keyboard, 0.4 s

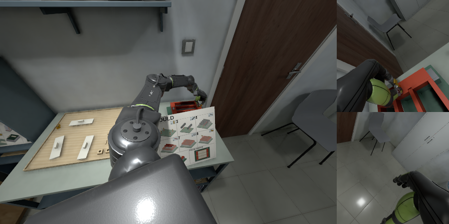R 438 225 -302, 0 100 0, 91 0 42, 96, tips 15 -12 123, 21 106 124, 4 106 125, -13 107 122, -28 104 102. L 234 537 655, 2 100 1, -99 2 -15, 1, tips 23 -36 123, 16 -58 125, 6 -45 63, -10 -43 56, -22 -42 51. Base. Head 66 43. Camera 1435, 0 68 73, 100 0 0

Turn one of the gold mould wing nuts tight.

L> f1 s2 q10 j1 z4 thumb 10 43 22 index -9 -47 29
